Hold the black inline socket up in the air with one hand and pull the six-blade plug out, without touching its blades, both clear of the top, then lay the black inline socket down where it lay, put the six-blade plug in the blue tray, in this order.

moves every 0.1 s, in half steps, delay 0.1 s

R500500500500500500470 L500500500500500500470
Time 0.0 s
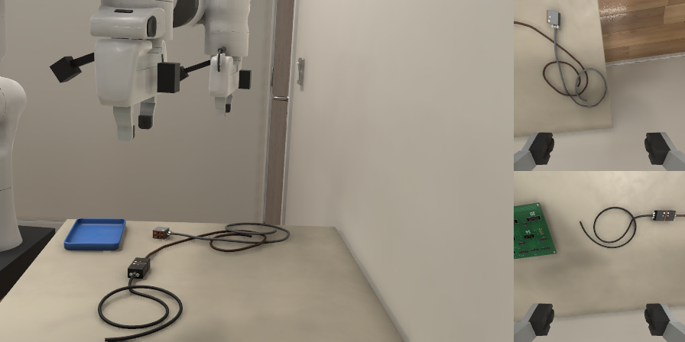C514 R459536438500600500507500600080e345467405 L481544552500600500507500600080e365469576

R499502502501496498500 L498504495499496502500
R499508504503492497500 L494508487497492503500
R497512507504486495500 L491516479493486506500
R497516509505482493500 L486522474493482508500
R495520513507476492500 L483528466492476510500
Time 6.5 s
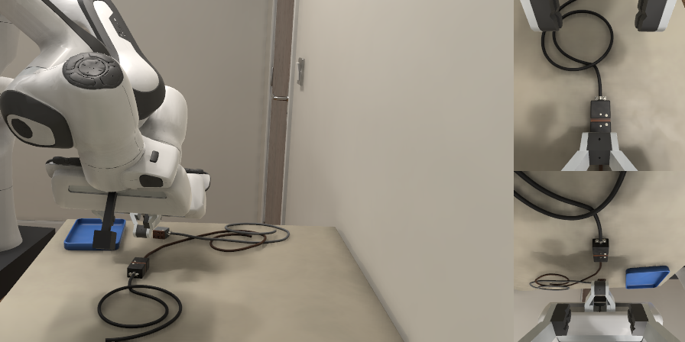C514 R451578470504584554400500507050e357471412 L452586486496573432400501506000e376474563

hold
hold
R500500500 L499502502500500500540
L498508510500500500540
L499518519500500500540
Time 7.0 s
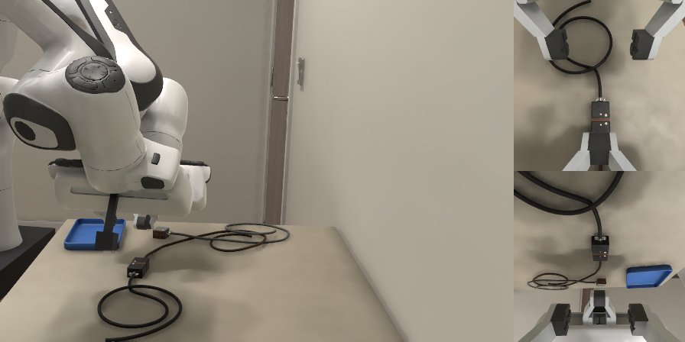C514 R451578471504584555400500507050e357471412 L452586487496573432400500507002e376474563

L500522523500498500540
L499522519499498502526
L498512512
L500504504
hold
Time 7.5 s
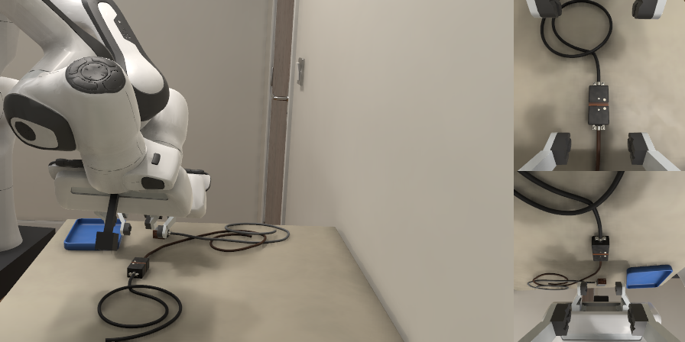C514 R451578471504584555400500507050e357471412 L452590492496573432400500506050e377475564

hold
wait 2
L499508497
L498518493
L500528489
L500534487
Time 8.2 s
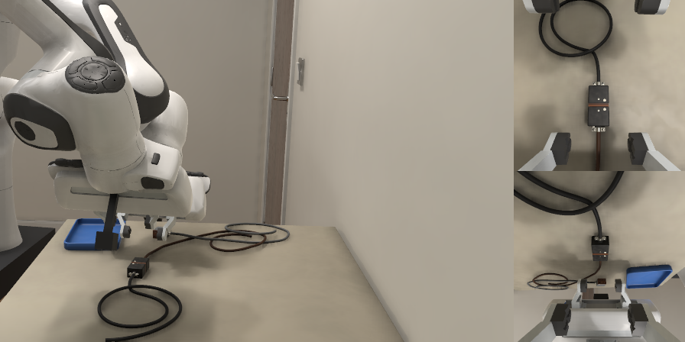C514 R451578471504584555400500507050e357471412 L452592490496573432400500506050e380476563

L499536487
L499532487
L500524489
L500518494
hold
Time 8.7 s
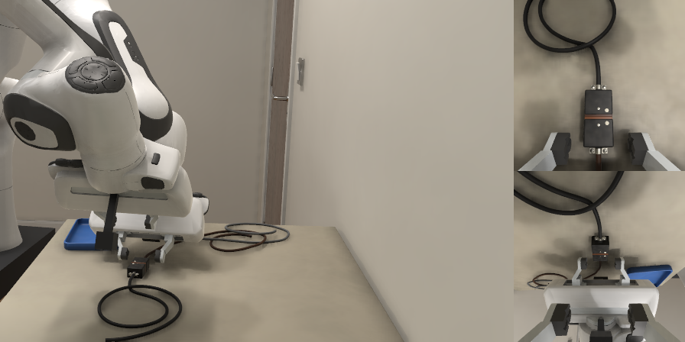C514 R451578471504584555400500507050e357471412 L452601487496573432400500506050e386480560

L498502499
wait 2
L500500500500500500460
L500500500500500500460
L500500500500500500460
hold
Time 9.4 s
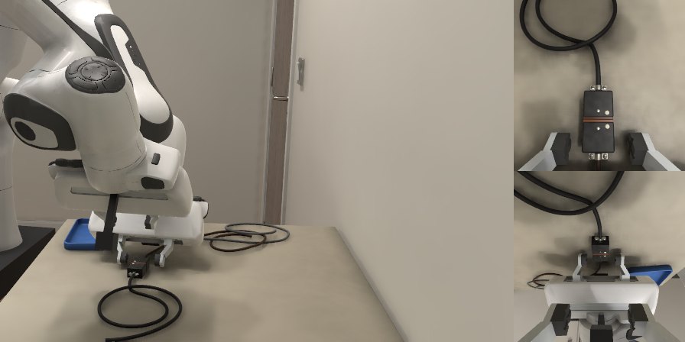C514 R451578471504584555400500507050e357471412 L451601487496573432400500506043e386480560

L500500500500500500460
L500500500500500500474
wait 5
L500492500
R499500502 L500480500
L500462500
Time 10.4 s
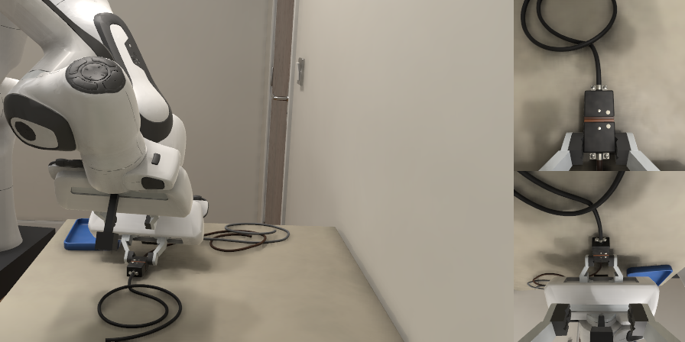C514 R451578471504584555400500507050e357471412 L451599487496573432400500506025e384479560

R499502502500498500500 L500448500
R499502502 L502440501
R499502502 L500442500
R499500502 L500458500
R499500502 L501474498
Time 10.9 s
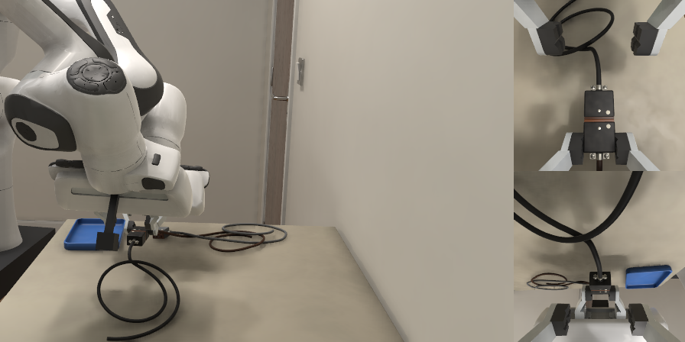C514 R451579472503584555400500506050e357471412 L451585487496573432400500506025e375474563

L501490498
L500496500
hold
hold
hold
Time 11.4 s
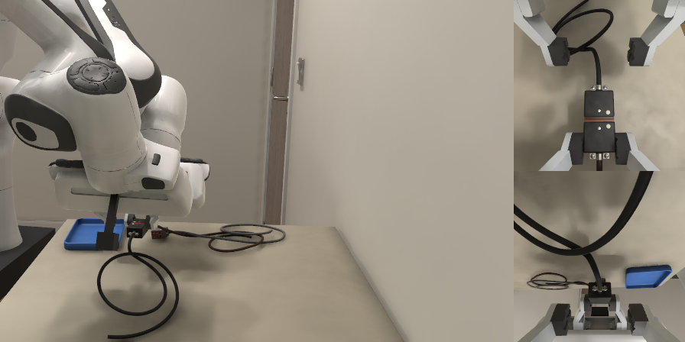C514 R451579472503584555400500506050e357471412 L451584487496573432400500506025e374474564

R499510508
R500520517
R500526528
R501526532
R500518534
R500510528
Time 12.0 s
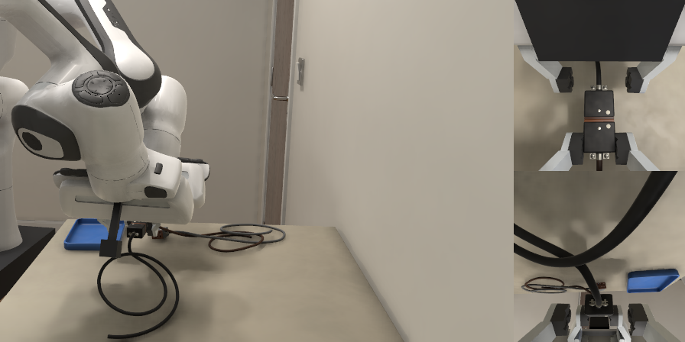C514 R451584478503584555400500506050e362474416 L451584487496573432400500506025e374474564

R501504515
hold
hold
hold
R500498500500500500460
R500498500500500500460
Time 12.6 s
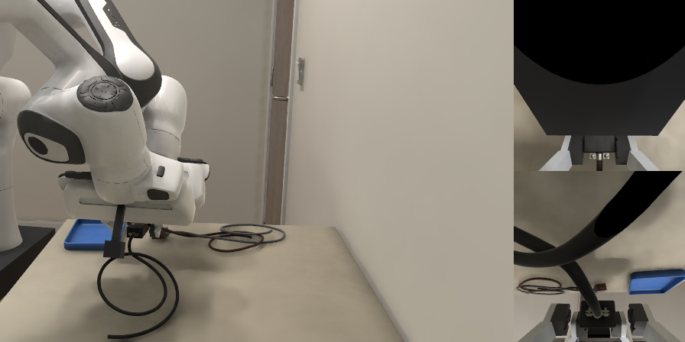C514 R451585481503584555400500506050e363474417 L451584487496573432400500506025e374474564

R500500500500500500460
hold
R500500500500500500469
hold
hold
hold
